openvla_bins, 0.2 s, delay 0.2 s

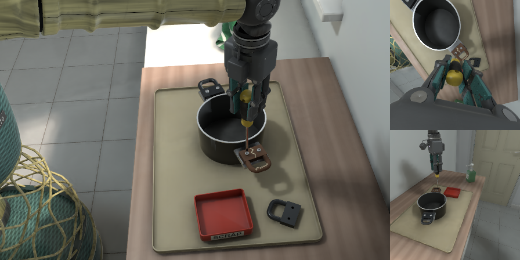R 104 -52 853, 5 68 73, 79 42 -45, 27. Camera 836, -5 -68 -73

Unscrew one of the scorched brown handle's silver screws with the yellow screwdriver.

128 129 128 125 99 95 40
